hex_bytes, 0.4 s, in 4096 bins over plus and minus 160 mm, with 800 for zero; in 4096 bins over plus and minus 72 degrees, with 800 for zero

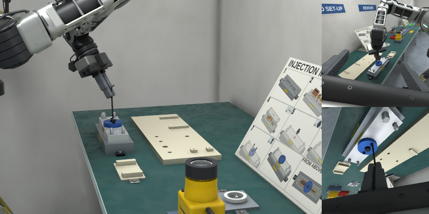R -151 327 1508, 48 84 -24, 44 0 90, 3. L -411 152 1714, 75 7 -65, -63 35 -69, 110. Base. Camera 471, 0 24 97, 100 0 0

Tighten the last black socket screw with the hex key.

80E7F481980780181BFFF800800800800800800000800800800
